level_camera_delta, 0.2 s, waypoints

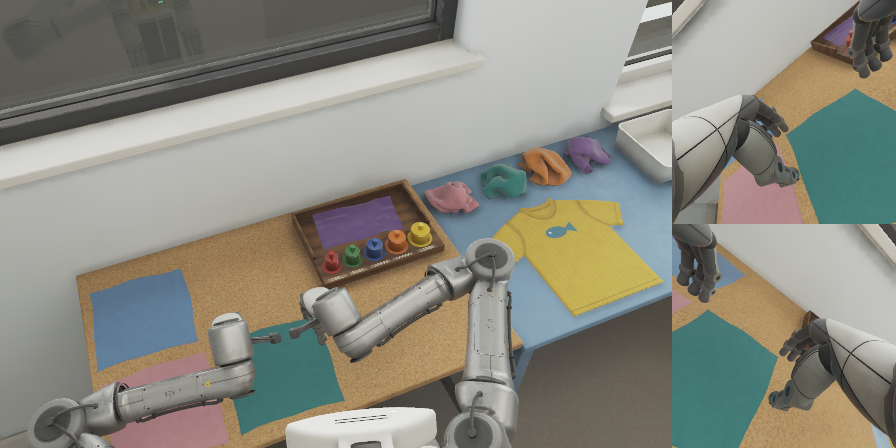R -68 1199 800, 0 100 1, -34 0 94, 61, tips 12 12 134, 25 90 135, 6 89 135, -11 90 132. L -234 1200 742, 0 100 0, 33 0 -94, 61, tips 12 -12 134, 24 -90 135, 7 -90 135, -11 -91 131. Base. Camera 1338, -1 73 68, 100 2 0

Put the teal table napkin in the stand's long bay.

R501500501500500500501t500499500i500501500r500500500 L501500501500500500500t500500499i500500499m500500499r500500500 B497515500
